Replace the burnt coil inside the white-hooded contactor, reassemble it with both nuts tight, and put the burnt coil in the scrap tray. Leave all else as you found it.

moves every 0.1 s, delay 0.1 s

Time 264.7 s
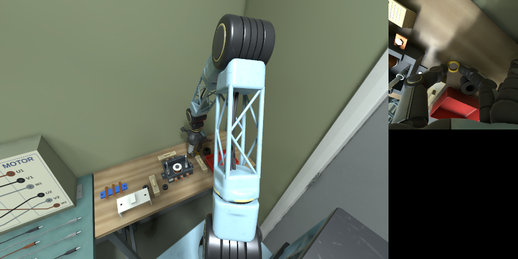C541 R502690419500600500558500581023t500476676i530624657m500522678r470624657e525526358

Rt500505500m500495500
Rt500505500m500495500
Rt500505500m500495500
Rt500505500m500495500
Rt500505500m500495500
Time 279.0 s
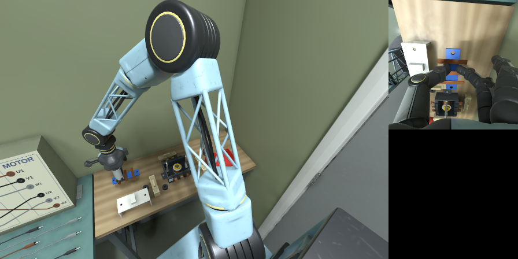C541 R415667368499600501458499591010t500483676i530595676m500516679r470594676e493520343

R560477524e528477459
R562481525e527482466
R563486526e528487475
R565491527
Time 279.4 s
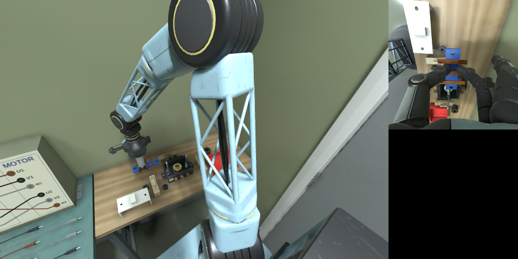C541 R439659377499600500458500591010t500483676i530595676m500516679r470594676e506511328

R563496525
R558499523
R550501520501500499500
R536502515
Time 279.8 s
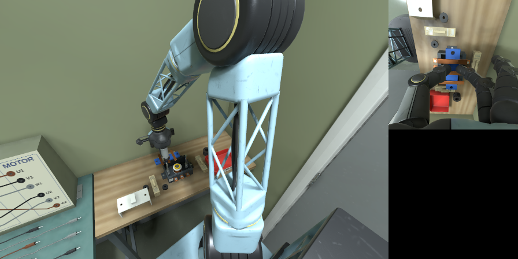C541 R464658386499600500458500591010t500483676i530595676m500516679r470594676e515508322

R522504509
R510505504
R503505501
R500503500
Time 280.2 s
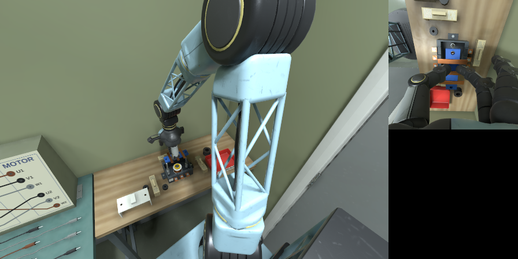C541 R472659389500600500458499591010t500483676i530595676m500516679r470594676e518508321

R499502500
hold
hold
R500500500
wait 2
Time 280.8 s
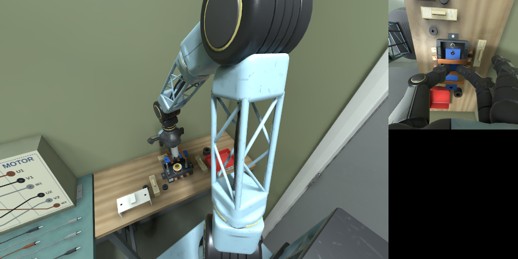C541 R472660389500600501458499591010t500483676i530595676m500516679r470594676e518508323

hold
R499501499500501500500
R499502499
R499504499
R500505499
R500508499
